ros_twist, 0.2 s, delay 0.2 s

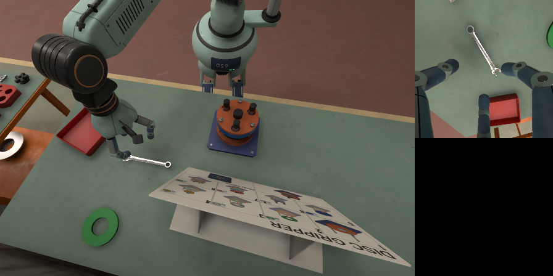R 573 -292 158, 1 1 -100, 30 -95 0, 66, tips 0 -48 147, 32 18 147, -33 19 147. Base. Camera 817 -82 614, -48 -1 -88, 1 100 -2

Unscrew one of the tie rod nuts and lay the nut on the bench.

twist: {linear: {x: -0.041, y: 0.105, z: 0.002}, angular: {x: -0.01, y: 0.03, z: -0.98}}
gripper: {position: 0.029}
thumb: {thumb_x: 0.000, thumb_y: 0.037, thumb_z: 0.000}
index: {index_x: -0.031, index_y: -0.017, index_z: 0.000}
middle: {middle_x: 0.033, middle_y: -0.023, middle_z: 0.000}
cmd_vel: {linear: {x: 0.000, y: 0.000}, angular: {z: 0.00}}
